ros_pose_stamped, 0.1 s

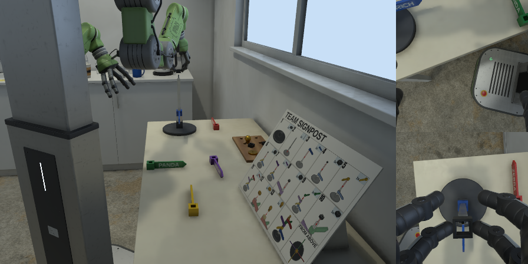R 580 -23 314, 31 19 -93, 52 -85 0, 33, tips 19 -25 147, 18 24 147, -18 18 147, -18 -17 147. L 301 86 254, 13 -50 -86, -98 -21 -3, 126, tips 18 74 147, 18 -74 147, -18 -74 147, -18 74 147. Base. Camera -703 -805 538, 83 44 -34, 47 -88 0
right_pose: {position: {x: 0.5798, y: -0.0234, z: 0.3139}, orientation: {x: -0.946, y: -0.266, z: -0.177, w: 0.049}}
right_gripper: {position: 0.0328}
right_thumb: {thumb_x: 0.0186, thumb_y: -0.0247, thumb_z: 0.1467}
right_index: {index_x: 0.0184, index_y: 0.0241, index_z: 0.1469}
right_middle: {middle_x: -0.0184, middle_y: 0.0178, middle_z: 0.1467}
right_ring: {ring_x: -0.0184, ring_y: -0.0171, ring_z: 0.1466}
left_pose: {position: {x: 0.3012, y: 0.0865, z: 0.2545}, orientation: {x: 0.746, y: -0.610, z: 0.215, w: 0.158}}
left_gripper: {position: 0.1261}
left_thumb: {thumb_x: 0.0184, thumb_y: 0.0740, thumb_z: 0.1466}
left_index: {index_x: 0.0184, index_y: -0.0741, index_z: 0.1465}
left_middle: {middle_x: -0.0184, middle_y: -0.0741, middle_z: 0.1465}
left_ring: {ring_x: -0.0184, ring_y: 0.0741, ring_z: 0.1465}
base: {forward: 0.0000, left: 0.0000, turn_left: 0.000}

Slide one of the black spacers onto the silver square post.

right_pose: {position: {x: 0.5803, y: -0.0239, z: 0.3092}, orientation: {x: -0.948, y: -0.262, z: -0.177, w: 0.048}}
right_thumb: {thumb_x: 0.0186, thumb_y: -0.0242, thumb_z: 0.1467}
right_index: {index_x: 0.0184, index_y: 0.0237, index_z: 0.1468}
right_middle: {middle_x: -0.0184, middle_y: 0.0139, middle_z: 0.1461}
right_ring: {ring_x: -0.0184, ring_y: -0.0139, ring_z: 0.1460}
left_pose: {position: {x: 0.3015, y: 0.0867, z: 0.2544}, orientation: {x: 0.746, y: -0.610, z: 0.215, w: 0.158}}
base: {forward: -0.0001, left: -0.0001, turn_left: 0.000}
